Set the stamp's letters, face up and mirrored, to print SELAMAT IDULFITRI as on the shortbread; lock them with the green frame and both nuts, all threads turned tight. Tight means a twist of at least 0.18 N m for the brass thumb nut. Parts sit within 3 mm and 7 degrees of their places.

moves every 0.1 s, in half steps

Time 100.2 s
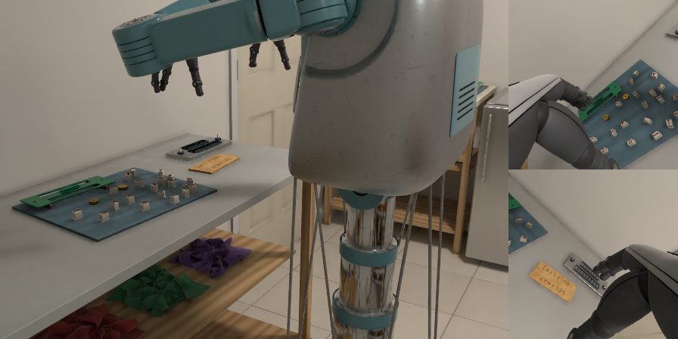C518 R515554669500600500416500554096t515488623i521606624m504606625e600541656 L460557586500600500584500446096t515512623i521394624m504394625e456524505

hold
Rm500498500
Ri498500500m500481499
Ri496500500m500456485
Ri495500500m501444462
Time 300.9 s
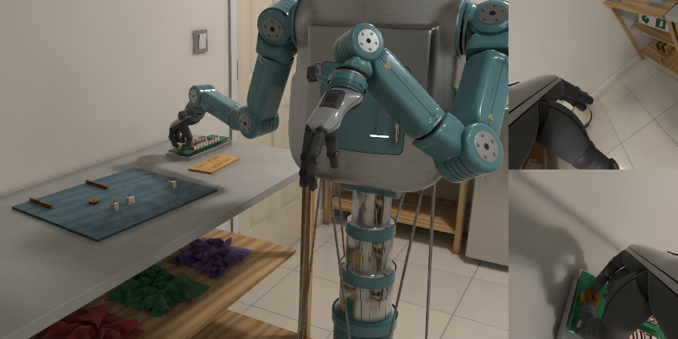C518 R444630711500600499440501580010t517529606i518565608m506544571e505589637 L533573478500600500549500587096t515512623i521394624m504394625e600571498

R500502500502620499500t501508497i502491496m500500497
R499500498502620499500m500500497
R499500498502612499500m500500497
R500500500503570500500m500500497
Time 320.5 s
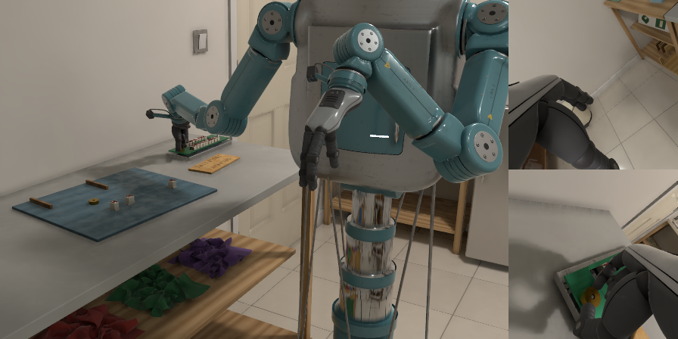C518 R444631711500600499499501600013t517527606i517566608m506543566e488586628 L533573478500600500549500587096t515512623i521394624m504394625e600571498

R498500501501382502500
R498498501500380503500m500500502
R498498501500380503500m500500505
R500498503500388503500
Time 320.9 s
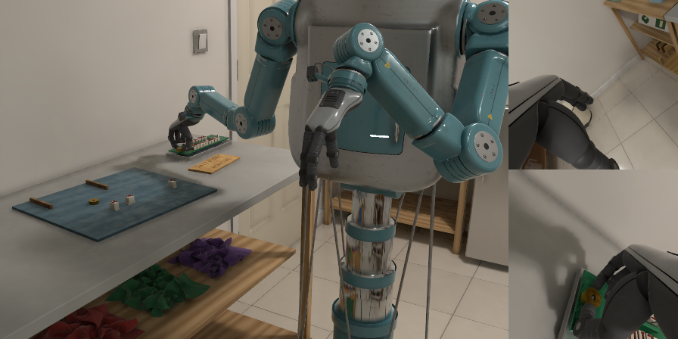C518 R443631711501600499423501564013t517527606i517566608m506543568e506588641 L533573478500600500549500587096t515512623i521394624m504394625e600571498

R501496502500430503500
R500496500500474503500
Rm500500501
R500500500m500500502
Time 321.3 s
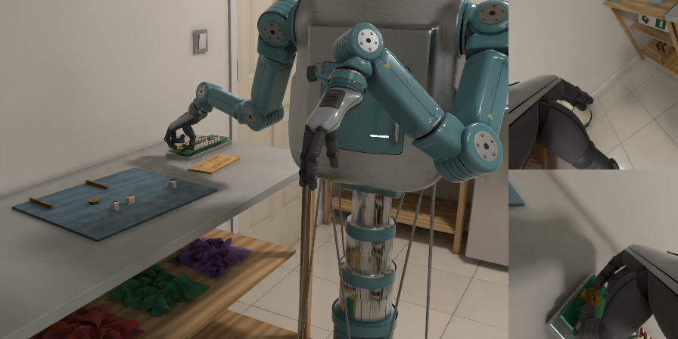C518 R443631711500600500407500537013t517527606i518566608m506543571e511584648 L532573478500600500549500587096t515512623i521394624m504394625e600571498

R500500503500496500500t500503500i500497500m500500503
R498500501500474500500t500501500i500498500
R497498500500462500500t501504499i501496499m500501500
R500500500500514500500t501507498i501494497m500500497e497508487
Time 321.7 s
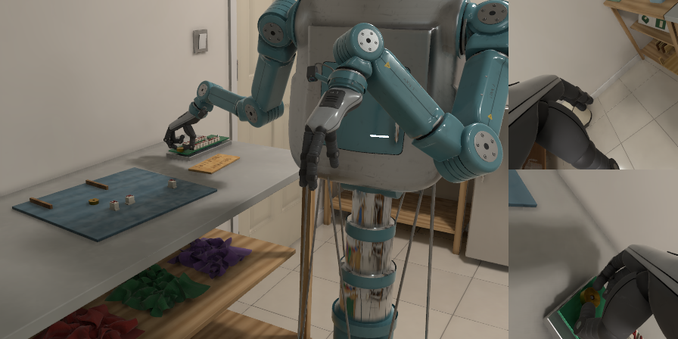C518 R443631711500600500403500522011t517528606i518565608m506543573e511581652 L532573478500600500549500587096t515512623i521394624m504394625e600571498

R500500500500578500500t501509497i502492496
R500500497500612500500i501493497m500500497e463544408
R499500498500618500500t501509496m500500497
R499502498501620502500t502509496i501492497m500500497
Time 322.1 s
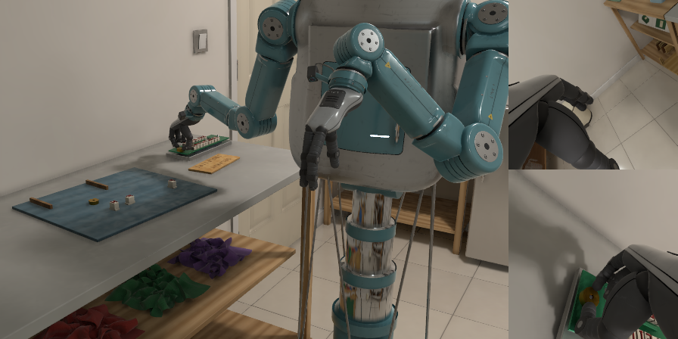C518 R444631711500600499439501579010t516529607i518564607m506544570e503589637 L533573478500600500549500587096t515512623i521394624m504394625e600571498

R499502498501620502500m500500497
R499500498500620500500
R497500500502612499500m500500497
R497500500502570499500
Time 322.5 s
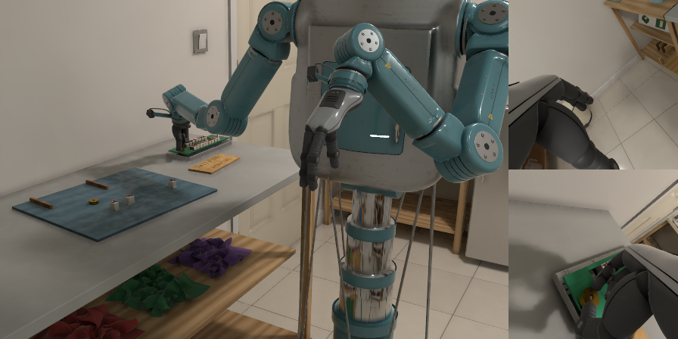C518 R444631711499600499511501599010t516529607i518564607m507544567e483583628 L533573478500600500549500587096t515512623i521394624m504394625e600571498

R498500501502526499500
Ri501493497m500501498
hold
R498500501501506502500t502507497i501495498
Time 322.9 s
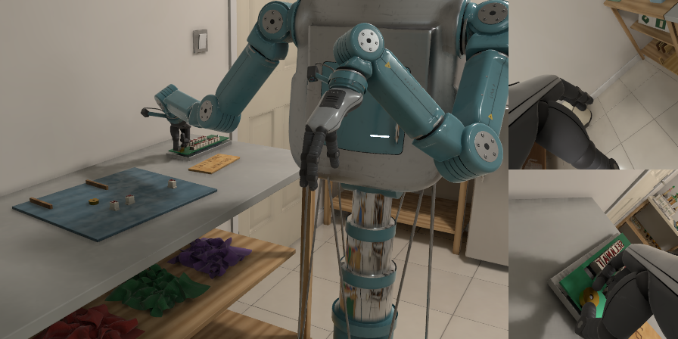C518 R444631710500600500531500595010t516529607i518564608m507544564e481582628 L533573478500600500549500587096t515512623i521394624m504394625e600571498

R498500501500526500500t500502499i500498499m500499501
R498500501500536500500t500499500i500501500
R497502503500486500500t500498500
R500502503500422500500t500497500i500502500
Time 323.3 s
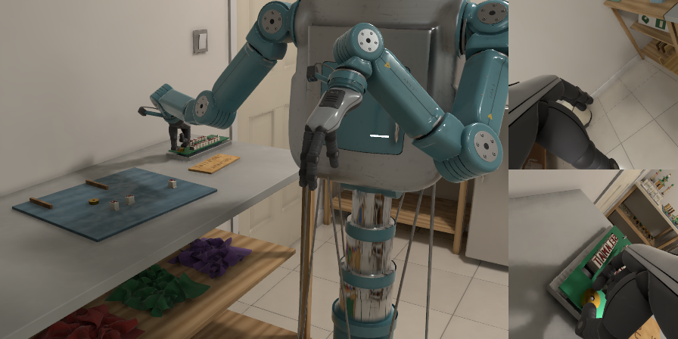C518 R443631711500600499538501593011t516528607i518565608m507543564e479580629 L532573478500600500549500587096t515512623i521394624m504394625e600571499

R503500500500390500500t500498500
R501498502501384502500e594542517
R500500503501384502500
R500500503501382502500t501500500i500501500m500500504
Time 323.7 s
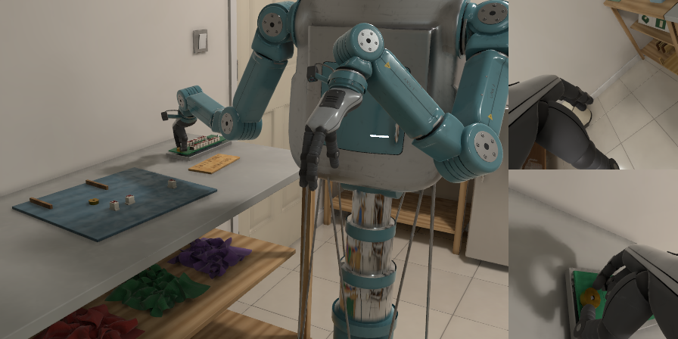C518 R444631711501600500457501590013t516526607i518566608m507543565e498589632 L533573478500600500549500587096t515512623i521394624m504394625e600571498

R498498501500382503500m500500506
R498498501498390501500m500500506
R500498503498432501500m500500504
R498498501498474504500t500501500m500500503
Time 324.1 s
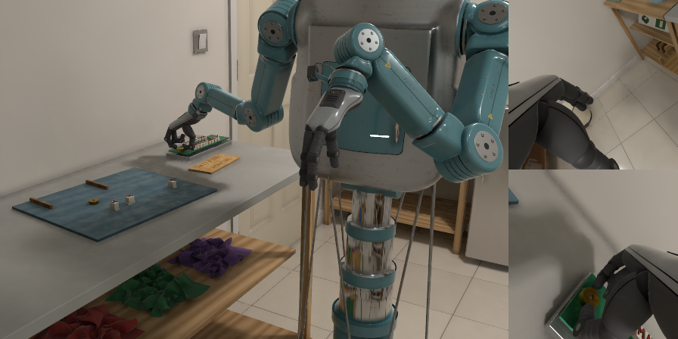C518 R444631711501600501409500541014t517526607i518567608m507543570e511584648 L533573478500600500549500587096t515512623i521394624m504394625e600571498

Rm500500503
R502500499500500500500
hold
Ri499500500
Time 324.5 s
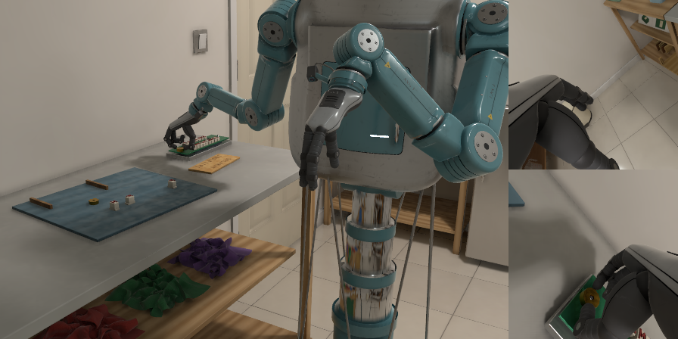C518 R443631711500600500407499536013t517527607i518567608m507543574e511584649 L533573478500600500549500587096t515512623i521394624m504394625e600571499

R500500500500496500500t501502500i500497500
R500502500499476498500t501501500i500499500e494486518
R498502501499466498500t501504499i501496499m500500499
R500502500499516498500t500504500i500499500m500500501
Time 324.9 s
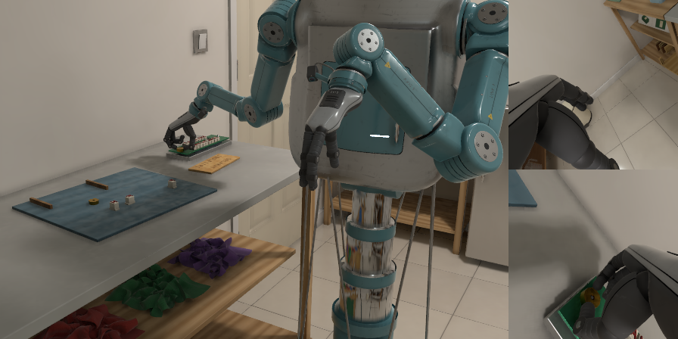C518 R443631711500600500403500523011t518528607i518565608m507543574e510582652 L533573478500600500549500587096t515512623i521394624m504394625e600571499

R500500500500580500500t499502499i500497499m500501500e487538435
R499500496500610500500t500505498i501495498m500500497
R500502497500618500500t501507496i501492496
R499502498502620499500m500500497
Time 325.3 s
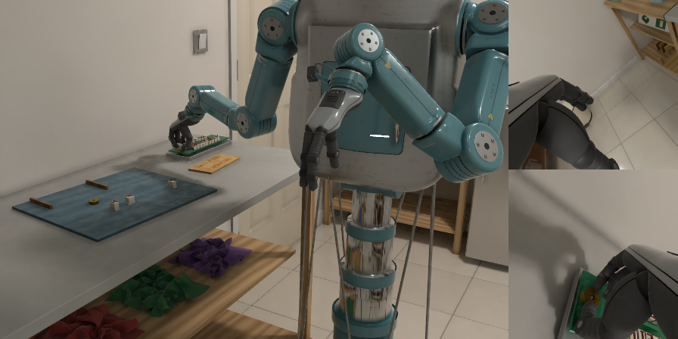C518 R444631711500600499431501573010t517529606i518565607m507544572e503588637 L533573478500600500549500587096t515512623i521394624m504394625e601571499

R499502498502620499500t502508497m500500497
R499500498502620499500m500500497
R499500498502610499500m500500497
R497500500502570499500m500500497
